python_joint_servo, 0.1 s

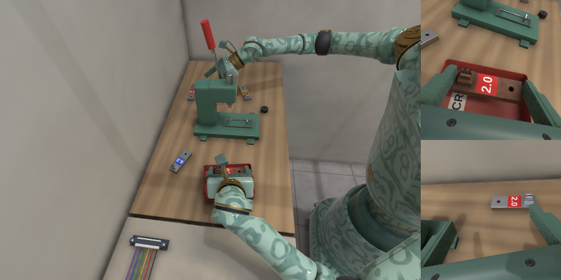R joints 77 46 -60 82 -133 47 2, 747 -266 85, 77 31 -56, 36 -93 -2, 103. L joints 50 31 -21 95 -122 93 -75, 586 138 71, 20 -82 -54, -97 -23 0, 92. Torso joints 203. Base. Camera 505 524 645, 21 -64 -74, -97 -24 -7
right.servo_j([1.336, 0.810, -1.050, 1.439, -2.316, 0.813, 0.029])
right.gripper.move(0.103)
left.servo_j([0.874, 0.546, -0.365, 1.660, -2.127, 1.628, -1.314])
left.gripper.move(0.092)
torso.move(0.203)
base.move(0.000, 0.000, 0.000)

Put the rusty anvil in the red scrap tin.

right.servo_j([1.380, 0.691, -1.053, 1.289, -2.530, 0.864, 0.199])
right.gripper.move(0.107)
left.servo_j([0.871, 0.552, -0.359, 1.656, -2.121, 1.632, -1.324])
left.gripper.move(0.081)
